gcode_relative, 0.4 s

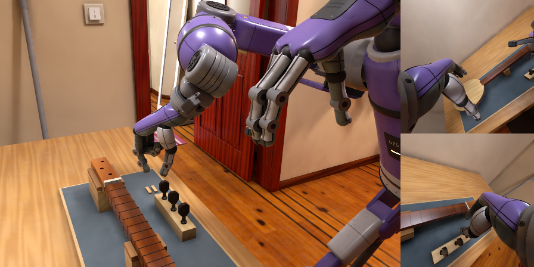R 574 -85 143, 1 -1 -100, 73 -68 1, 11, tips 15 28 124, 16 65 125, 6 43 74, -10 40 66. L 478 214 324, 0 0 -100, -100 0 0, 96, tips 15 12 123, 21 -106 124, 4 -106 125, -13 -107 122. Base. Camera 719 516 452, -34 -87 -36, -93 36 1

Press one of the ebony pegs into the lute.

T1 G91 G1 X-36.0 Y34.8 Z-20.6 A0.5 B0.4 C-28.8 S0.0
T1 M100 (thumb) 0.1 9.3 -1.2
T1 M100 (index) 1.1 -8.5 -2.1
T1 M100 (middle) 0.1 -0.2 -4.1
T1 M100 (ring) 0.3 -0.3 -4.4
